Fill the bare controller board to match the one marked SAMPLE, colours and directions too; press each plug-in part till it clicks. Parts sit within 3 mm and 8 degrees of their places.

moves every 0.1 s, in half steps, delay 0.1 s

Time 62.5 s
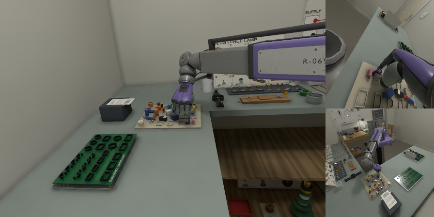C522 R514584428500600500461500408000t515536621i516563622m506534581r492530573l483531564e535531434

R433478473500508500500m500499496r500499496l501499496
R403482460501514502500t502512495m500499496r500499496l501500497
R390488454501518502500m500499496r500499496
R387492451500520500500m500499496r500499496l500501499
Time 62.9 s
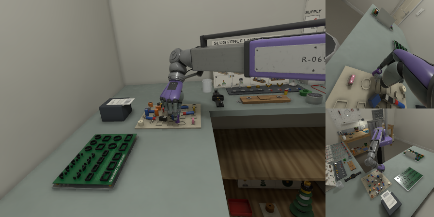C522 R498580422500600500454501411000t515536621i516563622m506533576r492528569l484530560e521528428

R382494451499522503500m500499496r500500496l500501499
R381494451499524503500
R385496452501524502500m500500497r500500497l500501499
R382496451501524502500
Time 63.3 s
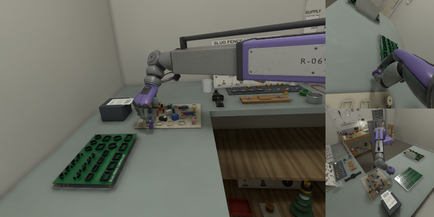C522 R472579411501600500440501420000t515536621i516563622m507532572r492528566l483531558e502527418

R382494451499524503500
R382494451499524504500
R382496451501522504500t501511496r500501498
R390496454501520502500
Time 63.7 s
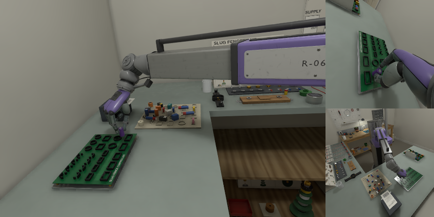C522 R447579401501600500428501431000t515536621i516563622m507532571r492528565l483531557e482527408

R402498459501516502500
R423500468501512504500
R450502480
R475504490499504503500
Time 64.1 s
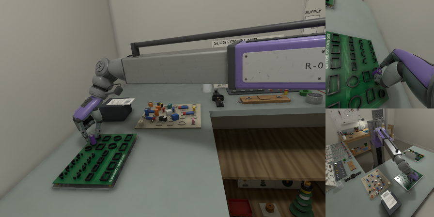C522 R427579393501600500421501439000t515536621i516563622m507532571r492529564l483531556e468527401

R492502496
R500498500
hold
R502498499
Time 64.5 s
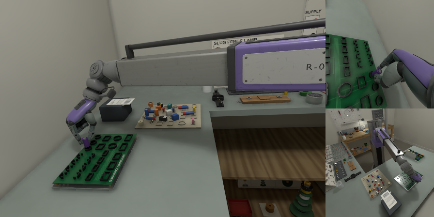C522 R425580392500600500420500440000t515536621i516563622m507532571r492529564l483531556e467528400

hold
hold
R504496501
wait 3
R504500501496500508500
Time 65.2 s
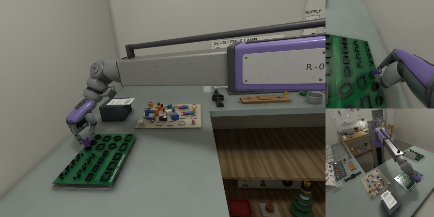C522 R425579392500600500420500440000t515536621i516563622m507532571r492529564l483531556e468528400

R507502502494500513500
R505502502494500508500
R503504501497500503500
R503508501
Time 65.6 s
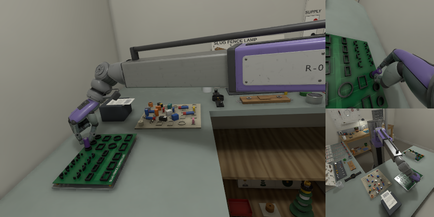C522 R426580392494600496420493440000t515536621i516563622m507532571r492529564l483531556e470530401

R502512499
R502508499
hold
hold
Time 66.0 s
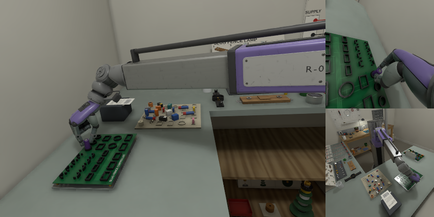C522 R426582392494600496420493440000t515536621i516563622m507532571r492529564l483531556e471532402

R503510501t502514495i503483495m500501500
R501514502t503521491i504476492
R501518502t503522490i504475491
R501520502m500500499
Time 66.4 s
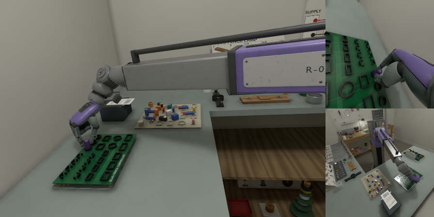C522 R426583392494600496420493440000t515536621i517563622m507533571r492529564l483531556e471533402

R501516502
hold
Rt504519493i497474490
hold
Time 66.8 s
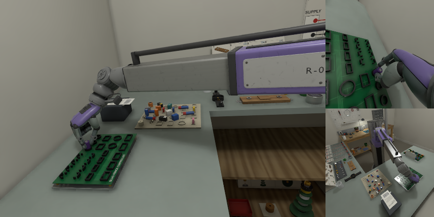C522 R426584393494600496420493440000t514538620i522563623m507533570r492529564l483531556e471534402

R499508498t505514495i498479492
R496500501t504506498i504493498
R496492499t503501499i506500500r500500501
R497492499r500500501
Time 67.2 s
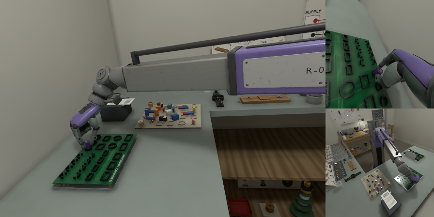C522 R426583392494600496420493440000t513535620i522563622m507533570r492529564l483531557e470533401

Rr500500499
R502494499t501499501i498503500m500504517r499503513l499501514
R502490499t502505499i493503500m500503516r499502511l499501513
R502478499t503512497i495496499m500502508r499501505l500500507
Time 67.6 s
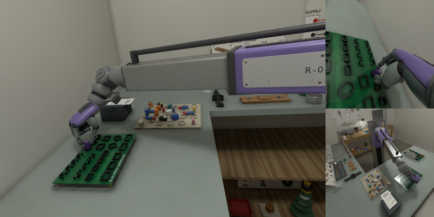C522 R425582392494600496420493440001t514533621i520565622m507535582r492530575l482531567e470532401

R505464502t503515495i498491498m500499497r500499497l501500498
R522454520t501508497i499495499m500499497r500499497l501500498
R543454542t500494500i498503500m500501502r500500501l500501502
R562470567501500497500t499482504i498512502m499501505r500501503l500500504
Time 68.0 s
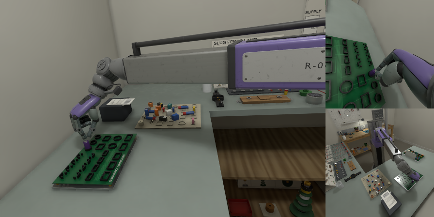C522 R430574396494600496420493440000t516541619i516561621m507535581r492530574l482531566e474525405

R578488582502500495500t499483503r500501503l500500504
R586498590502498495500m500501503r500501502l500501502
R588502592502498495500l500501502
R588504592502500495500
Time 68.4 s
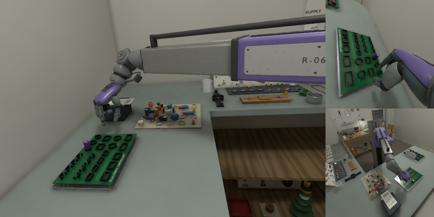C522 R447573415497600498421496439014t515524622i515570623m506536586r492531578l482532569e488523420

R585508589502500495500
R574514577502500495500
R561522563503500497500
R540524541
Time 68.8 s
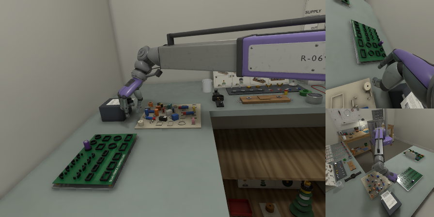C522 R463576432499600500420499439014t515524622i515571623m507536586r492531578l482532570e501525434

R523522522
R510512509
hold
hold
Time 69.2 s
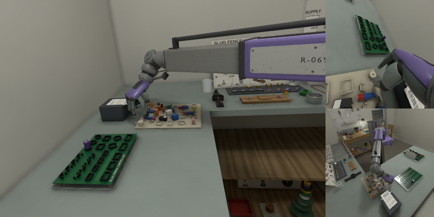C522 R466580435500600500420500439014t515524622i515571623m507536586r492531578l482532570e504528437

R501498497
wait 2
R501512497
R501524497501500497500
R501526497
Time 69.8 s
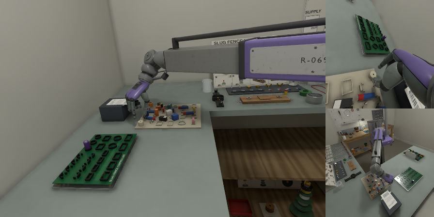C522 R466582435500600500420500439014t515524622i515571623m507536586r492531578l482532570e503530436

R502524499t500502500i500498500
R502518499t500505500i500494499
R502510499
R502504499t500504500i500496499
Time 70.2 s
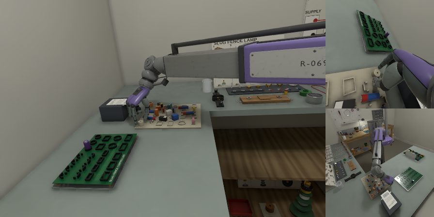C522 R466586435501600500420501439009t515527622i515567623m507536586r492531578l482532570e503534436

Rt500504500i500500501
R502500499t500502499i500502500
Rt501507497i501495499m500499497r500499497l501500498
Rt502513495i502488497m500498496r500499496l501499496
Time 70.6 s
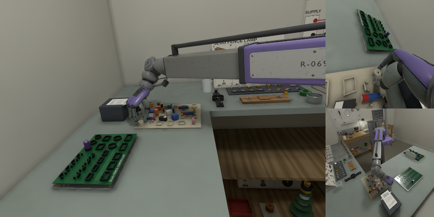C522 R466587435501600500420501439007t515530621i515567623m507536586r492531578l482532570e503534436

Rt501514496i502487497m500498496r500499496l502499496
R502496499i502487497m500498496r500499496l502499496
R502494499m500498496r500499496l502500496
R498486494i502486497m500499496r500499496l501499496
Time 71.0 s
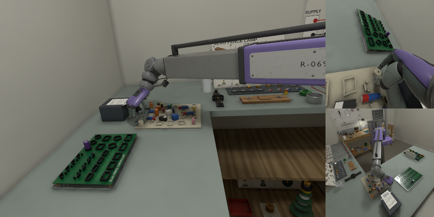C522 R466587435501600500420501439002t515532621i516566622m507534581r492530573l483531565e503534436

R493478486m500499496r500499496l501499496
R478476461t502513496m500499496r500499496l500500497
R464478434m500499496r500499496
R451482416m500499496r500499496l500500498
